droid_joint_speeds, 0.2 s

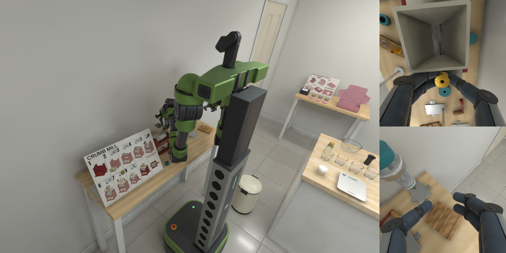R joints 58 -12 141 51 -99 80, 372 -469 197, 49 -41 -77, -64 -77 -1, 36, tips 0 -27 145, 12 26 146, -12 26 146. L joints -35 8 125 -16 -95 -162, 456 -2 170, 1 0 -100, 99 -17 1, 14, tips 0 17 145, 12 -12 146, -12 -16 146. Torso joints 712. Base. Camera -425 885 981, 50 -68 -53, -76 -64 11

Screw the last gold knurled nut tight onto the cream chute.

[-0.01, 0.00, 0.00, -0.01, 0.00, 0.00, 0.72, 0.000, 0.000, 0.000, 0.000, 0.000, 0.000, 0.000, 0.000, 0.000, 0.01, 0.00, -0.01, 0.01, 0.00, 0.00, 0.86, 0.000, 0.020, 0.001, 0.000, -0.022, 0.001, 0.000, -0.022, 0.001, 0.000, 0.000, 0.000, 0.00]
